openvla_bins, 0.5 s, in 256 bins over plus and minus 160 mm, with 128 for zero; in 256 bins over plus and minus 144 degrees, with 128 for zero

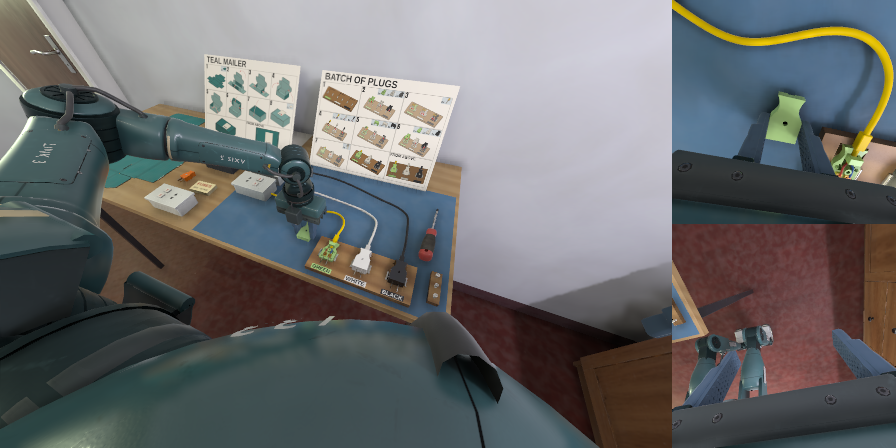R 439 139 250, 0 66 75, 92 29 -26, 110. L -82 20 601, 0 66 75, 92 29 -25, 35. Base. Head 23 49. Camera 480, 0 -66 -75

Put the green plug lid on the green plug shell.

128 128 128 128 128 128 255 132 116 109 128 128 128 0 128 128 128 128 128
